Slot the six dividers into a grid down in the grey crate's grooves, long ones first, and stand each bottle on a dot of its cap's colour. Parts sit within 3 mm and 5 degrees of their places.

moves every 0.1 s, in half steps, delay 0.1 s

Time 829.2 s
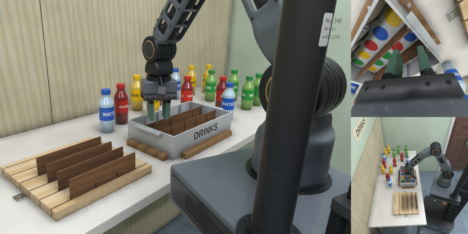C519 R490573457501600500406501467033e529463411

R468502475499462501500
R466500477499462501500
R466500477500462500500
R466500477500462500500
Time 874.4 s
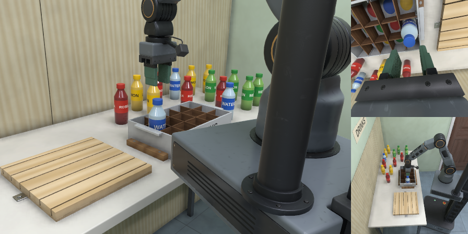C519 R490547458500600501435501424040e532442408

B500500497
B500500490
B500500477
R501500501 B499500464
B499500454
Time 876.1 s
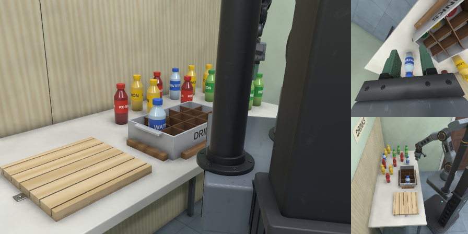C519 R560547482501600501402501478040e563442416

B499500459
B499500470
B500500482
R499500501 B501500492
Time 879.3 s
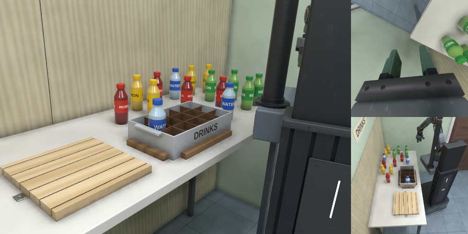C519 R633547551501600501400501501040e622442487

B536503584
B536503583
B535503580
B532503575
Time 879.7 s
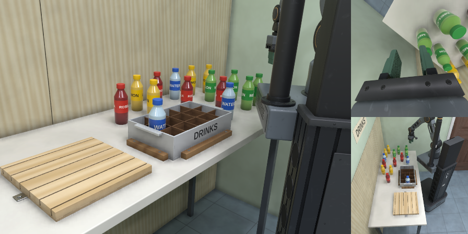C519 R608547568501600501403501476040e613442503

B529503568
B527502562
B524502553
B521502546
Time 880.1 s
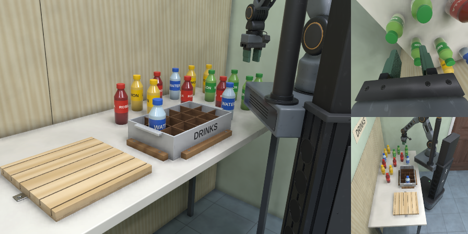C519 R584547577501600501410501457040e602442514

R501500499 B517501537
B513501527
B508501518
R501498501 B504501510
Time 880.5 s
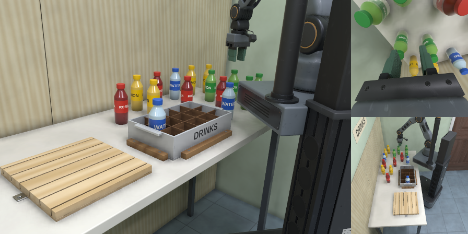C519 R570547580501600501416501446040e596442520

R503498500
hold
hold
hold
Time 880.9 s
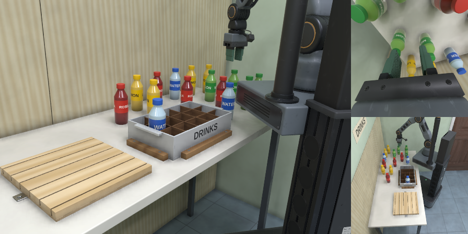C519 R568547581501600501417501445040e595442521

R505510517500492500508 B500500500
R514520537500482500500
R520530555499472501500
R520536564499468501500
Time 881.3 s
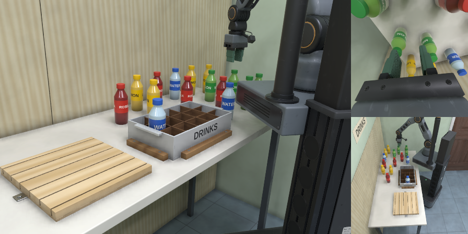C519 R570549584501600501420501440040e595444524

R518538555500472500500
R512534538500480500500
R507518518500490500500
R503506506
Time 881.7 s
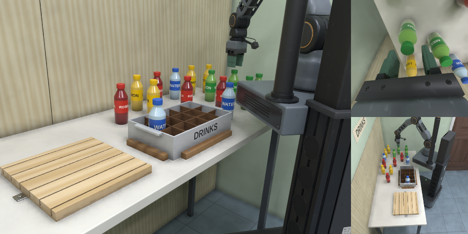C519 R573557595500600500434500425048e594451535

hold
hold
hold
R500516500500500500494
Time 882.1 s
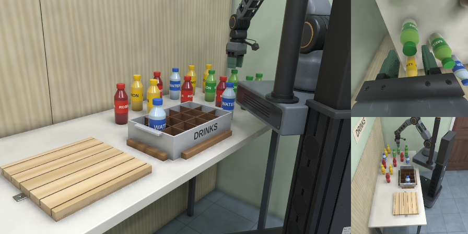C519 R574558596500600500434500424048e594452535

R500532500
R500540500
R500534500
R501520499
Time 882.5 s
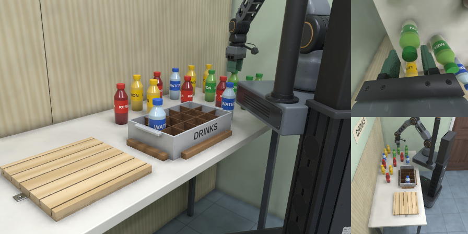C519 R574563596500600500434500424042e593454538

hold
hold
R500500500501500499460
R500500500501500499460
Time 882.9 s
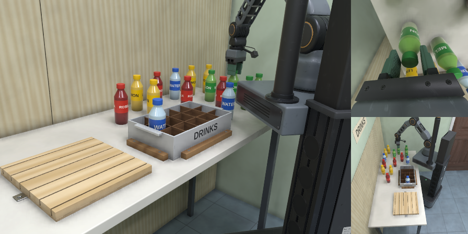C519 R574566596500600500434500424038e593455539

R499500499500500500467
hold
R500498500
R500488500
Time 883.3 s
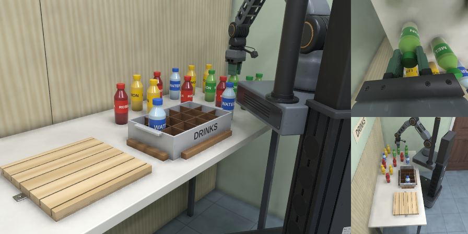C519 R574566596500600500435501424029e593455539

R499472499
R490442484
R482418467
R473408449
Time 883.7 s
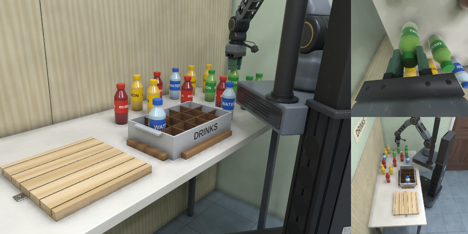C519 R572557594500600500434500425029e593452535

R466412436
R462416429
R460420427
R459424423
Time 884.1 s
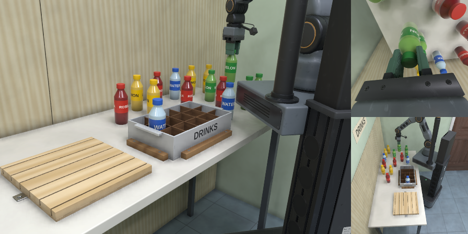C519 R565539580500600501434501425029e595442519

R456432420
R452446413
R448462406
R446486402
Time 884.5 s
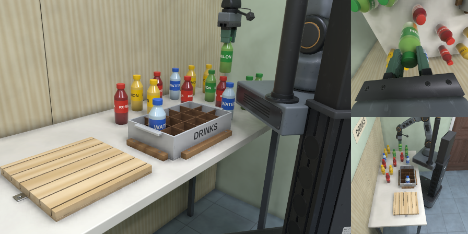C519 R555526563500600501434501425029e599436504

R446508402
R445518403
R444522402
R444522399
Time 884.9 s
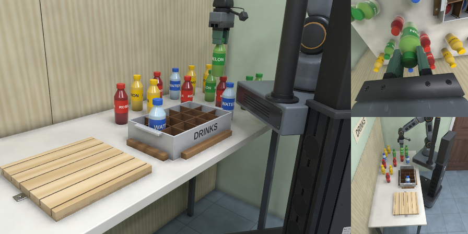C519 R544527542500600501434501425029e600434496

R445524400
R445524400
R445524400
R445524400497500500500
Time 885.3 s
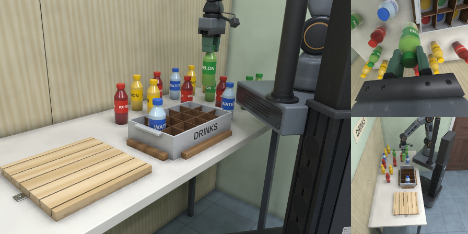C519 R532532521500600501434501425029e597434493

R445524400
R444524402
R445524400
R445526400
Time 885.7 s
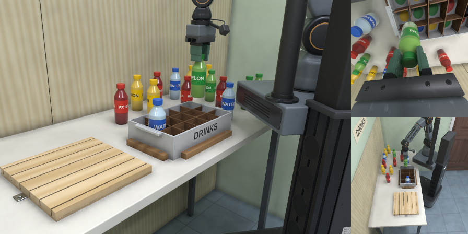C519 R520538497501600500434501425029e587437489

R448526406
R457526424
R471524447
R486516474
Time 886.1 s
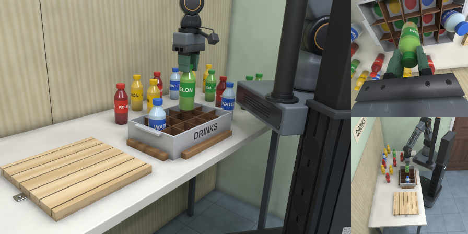C519 R512543482501600500434501424029e579440485

hold
hold
hold
R497514500503500500500
R496530501
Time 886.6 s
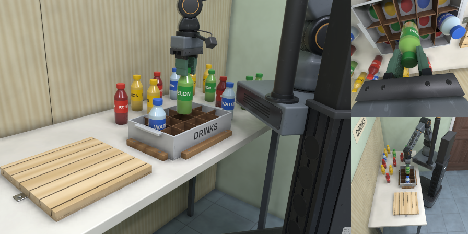C519 R510544480500600500434500425029e576441484

R499544501
R500552503
R501560501
R500560500
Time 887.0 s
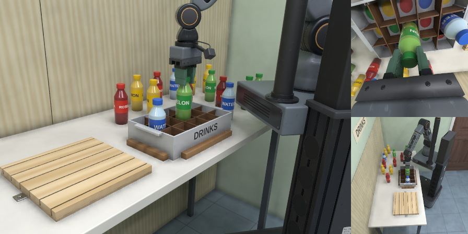C519 R510553480500600501434501425029e570444484

R500548500
R500530500500500500511
R500514500
hold
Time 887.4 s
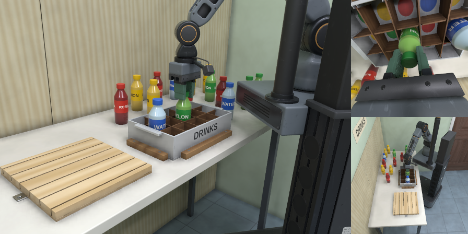C519 R510564480500600501434501424029e564448483

hold
hold
hold
hold
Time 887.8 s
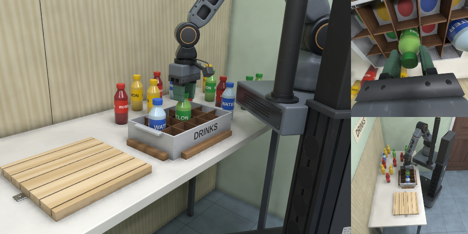C519 R510564480500600501434501424040e563449483

hold
R500468500500500500508
R501442501
R514446512
R528470526
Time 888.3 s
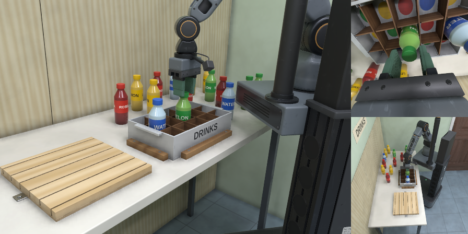C519 R510558480500600501434501424040e567446484

R546492547
R561506566
R571510573
R572508575
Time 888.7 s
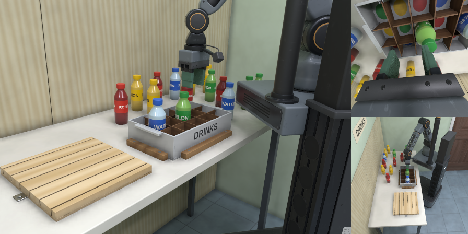C519 R519555490500600501434501424048e575441488

R572502575
R574500576
R574498576
R574498576500500500500
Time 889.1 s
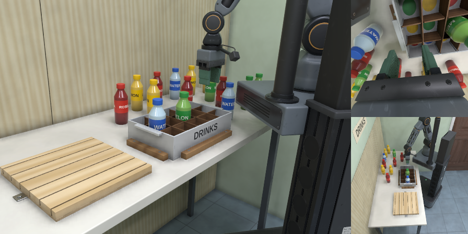C519 R534556506500600501434501424048e584438493

R572500575
R570502572
R554508556
R538512539
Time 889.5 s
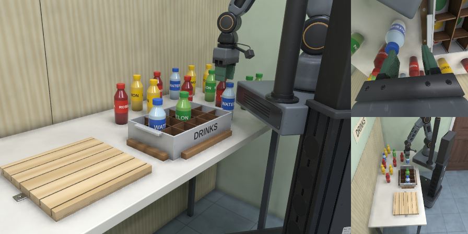C519 R550556521500600500434500424048e592436497

R519508520
hold
hold
hold
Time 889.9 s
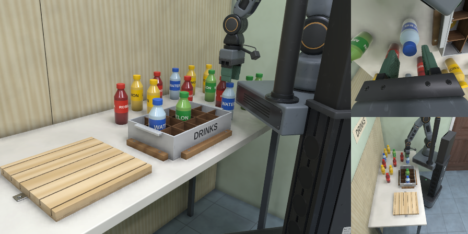C519 R555557526500600500434500424048e592436500

R500516500500500500494
R500532500
R500538500
R500534500
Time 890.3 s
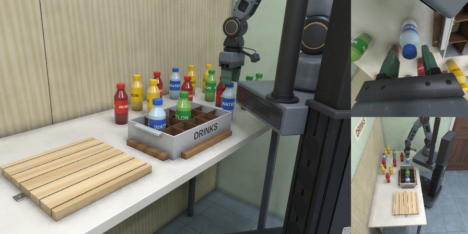C519 R555561526500600500435500424048e589437502

R500520500
hold
hold
R500500500500500500460
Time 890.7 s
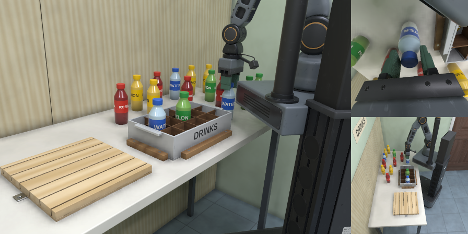C519 R555565526500600500435500424042e585439505

R500500500500500500460
R500500500500500500467
hold
R500498500
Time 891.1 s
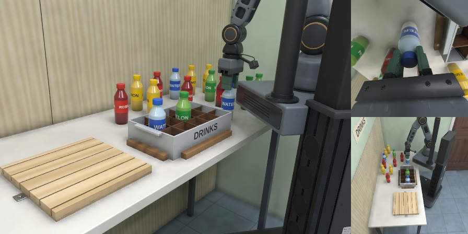C519 R555565526500600500435500424029e585439505

R500488500
R500472497
R492444486
R481420471
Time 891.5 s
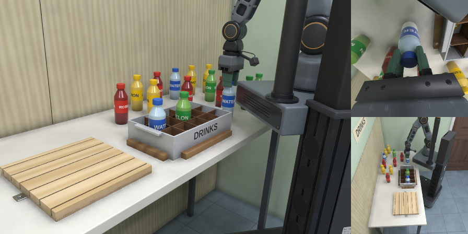C519 R555562526500600500435500424029e587438503

R467416451
R459428434
R449442421
R445450414
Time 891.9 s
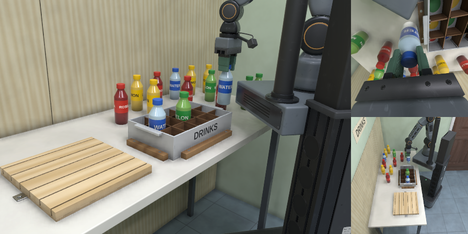C519 R547545515500600501434501425029e600434492

R442460411
R439466409
R441470410
R439470409
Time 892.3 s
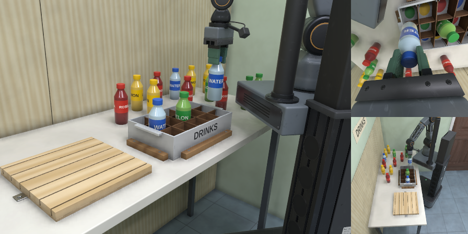C519 R533536494500600501434501425029e600434488

R439472409
R441476410
R448490417
R452506424
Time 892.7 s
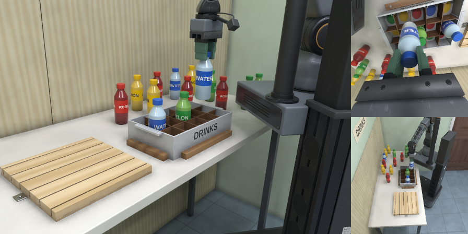C519 R523532477500600501434501425029e594435485

R453534429
R454554433
R464558449
R475546466
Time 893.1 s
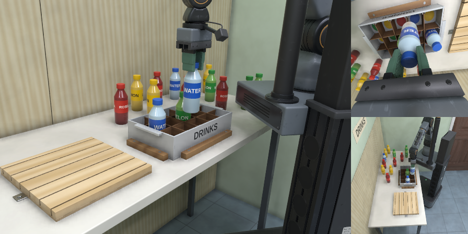C519 R513540462500600501434501425029e582439480

R489524483
R497508494
hold
hold
R499514501
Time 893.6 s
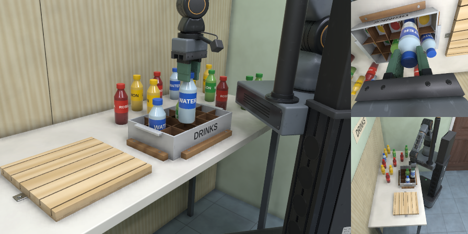C519 R511544459500600501434501424029e575442477

R499532501
R500546500
R500552500
R500558500
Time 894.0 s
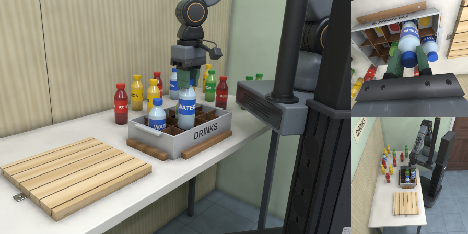C519 R511550459500600501434501424029e572444476

R501562501
R501550501
R501530501500500500511
R500512500
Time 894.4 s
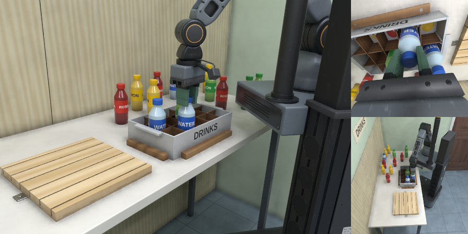C519 R511563459500600501435501424029e565449474

hold
hold
hold
hold
R500470500500500500508
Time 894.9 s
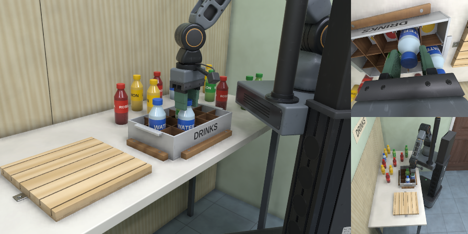C519 R511564459500600501435501424040e564450474

R503442503
R512444521
R521466544
R530488571
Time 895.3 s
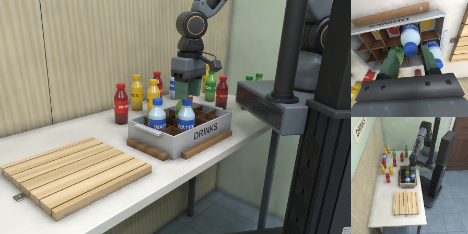C519 R512556461500600501434500424048e569445476

R540502590
R544508600
R545508601
R545508601
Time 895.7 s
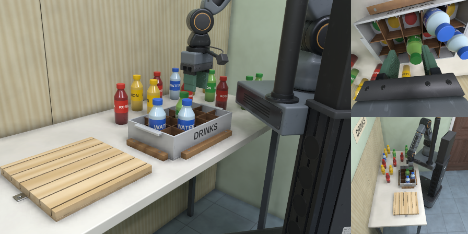C519 R519555479500600500434500424048e575441483

R545506601
R545502601
R545500601
R546500603
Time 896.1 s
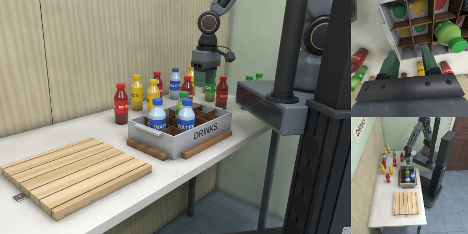C519 R529556500500600500434500424048e580439492

R545500601
R545498601
R545498601
R544498603
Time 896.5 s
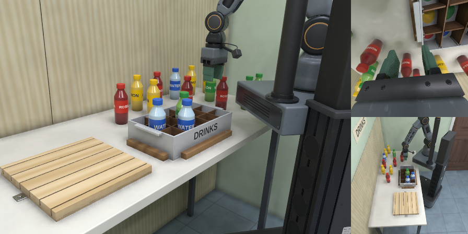C519 R539556521500600500434500424048e585438499

R544500603
R545500601
R544502597
R534508578
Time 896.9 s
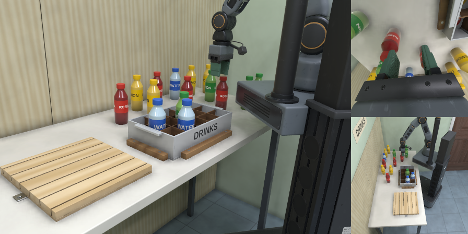C519 R548556543500600500434500424048e587439507

R522512554
R511508528
hold
hold
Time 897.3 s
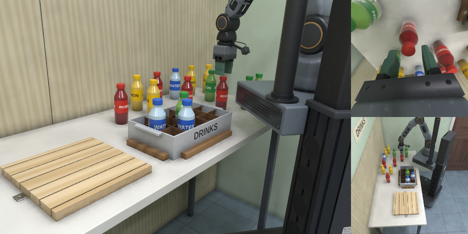C519 R553557555500600500434500424048e588441514

hold
R500518500500500500494
R500534500
R500540500
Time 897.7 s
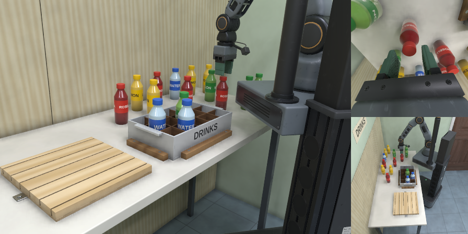C519 R553559555500600500435500424048e587442515

R500532500
R501518499
R500506500
R500500500
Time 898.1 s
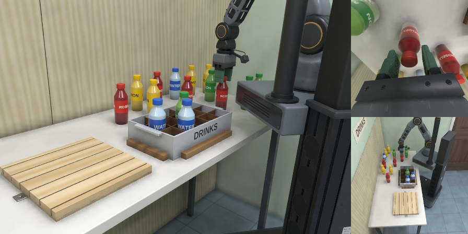C519 R554565555500600500435500424048e584445518

R500500500500500500460
R500500500500500500460
R500500500500500500467
hold
